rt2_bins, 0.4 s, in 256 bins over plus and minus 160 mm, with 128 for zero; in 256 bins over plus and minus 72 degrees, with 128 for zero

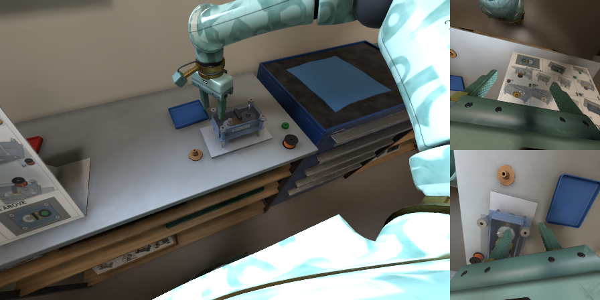R 552 -136 924, 0 0 -100, 89 46 0, 56. L 402 337 1106, 0 -1 -100, 1 100 -1, 110. Base. Head -21 55. Camera 169 -26 1278, 53 -20 -82, -36 -93 0

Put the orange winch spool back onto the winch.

0 126 127 142 128 127 131 126 128 128 128 128 128 128 0 128 128 128 128 128
